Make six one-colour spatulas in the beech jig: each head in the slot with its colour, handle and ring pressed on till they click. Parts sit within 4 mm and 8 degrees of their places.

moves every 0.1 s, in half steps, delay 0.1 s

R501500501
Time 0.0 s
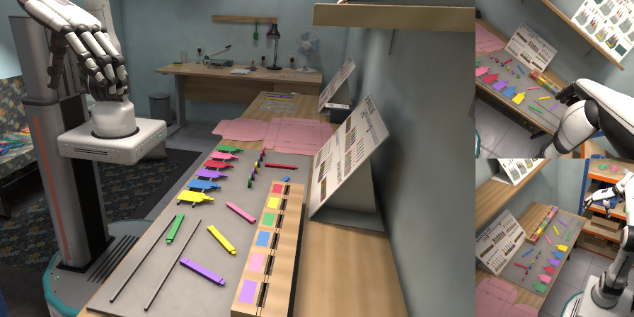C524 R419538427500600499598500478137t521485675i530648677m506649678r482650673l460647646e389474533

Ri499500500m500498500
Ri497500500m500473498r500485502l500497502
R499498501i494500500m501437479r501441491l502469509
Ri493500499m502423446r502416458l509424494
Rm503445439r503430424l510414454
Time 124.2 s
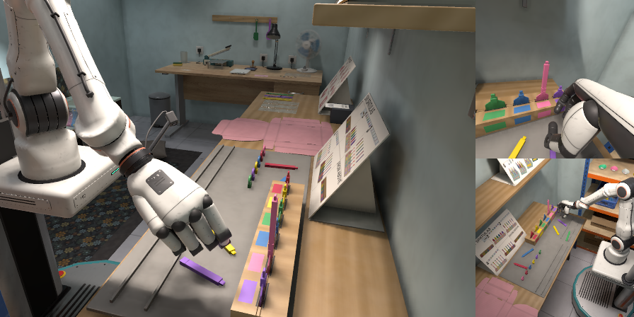C524 R492601379542590516562484424011t524544655i525589657m509561606r486557594l469555584e389477442

R489510502480448499500
R490508501482446501500
R491508503484446501500
R491508503484446501500
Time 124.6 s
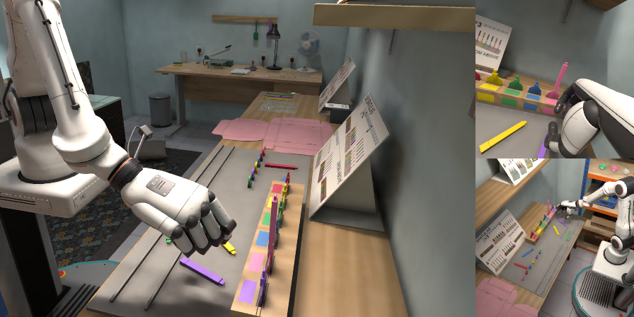C524 R488603380533593516589475463011t524544655i525589657m509561606r486557594l469555584e392480434

R491508503484446501500
R493506501484446504500
R494506503486446505500
R494504503486446505500
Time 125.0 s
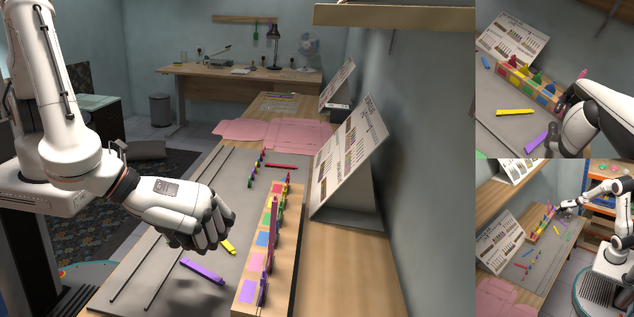C524 R486606381524596515597475506011t524544655i525589657m509561606r486557594l469555584e396484426

R494504503484448507500
R496506504486448508500
R497510506484448509500
R498512504484446509500
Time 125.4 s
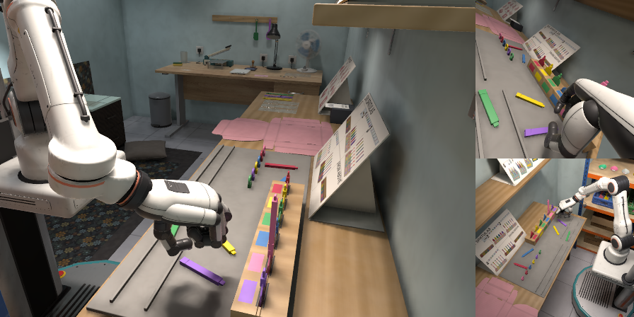C524 R484607382515598512589482542011t524544655i525589657m509561606r486557594l469555584e399488422

R497514506485446511500
R497518506487452512500
R497520506488462511500
R498516504493474507500
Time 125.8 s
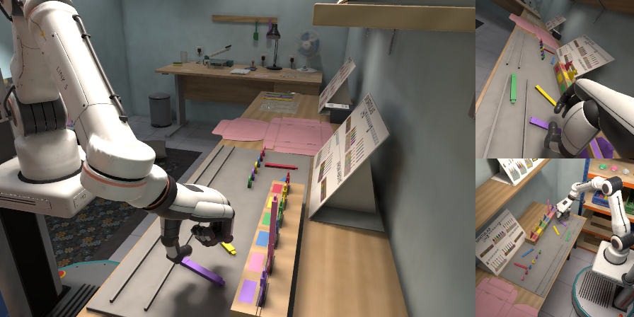C524 R483611382503600503566495575011t524544655i525589657m509561606r486557594l469555584e407493418

R498512504497488503500
R500508503
hold
R499498501499500499500
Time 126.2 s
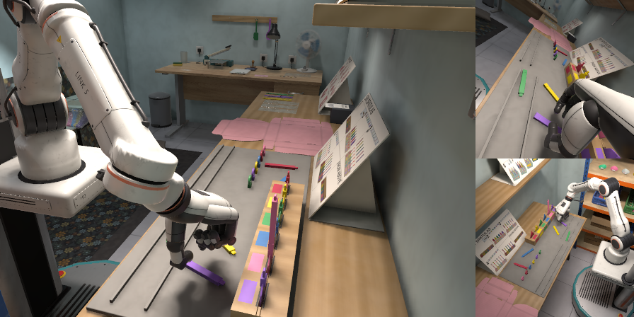C524 R482615382500600500557500583011t524544655i525589657m509561606r486557594l469555584e410495417

hold
R499498501500500500500
hold
hold
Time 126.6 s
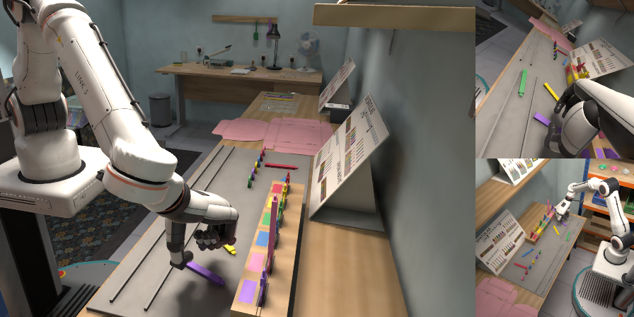C524 R482615382500600500556500583011t524544655i525589657m509561606r486557594l469555584e410495417

R499504501
R497514500
R497526500
R499532499
